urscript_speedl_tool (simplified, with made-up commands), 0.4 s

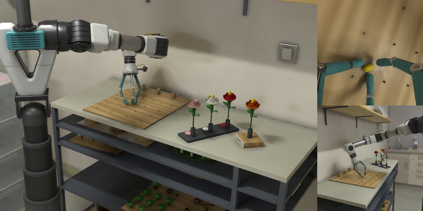R -132 899 2185, 5 91 -40, -73 -24 -64, 29, tips 0 -21 199, 18 10 200, -18 10 200. Base. Camera 927, 0 39 92, 100 -1 0

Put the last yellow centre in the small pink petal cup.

speedl(in_tool([-0.003, 0.000, 0.001, -0.32, 0.35, 0.36]), a=5)
rq_move(213)
set_thumb([0.000, 0.000, 0.000])
set_index([0.000, 0.000, 0.000])
set_middle([0.000, 0.000, 0.000])
set_base([0.000, 0.000, 0.000])
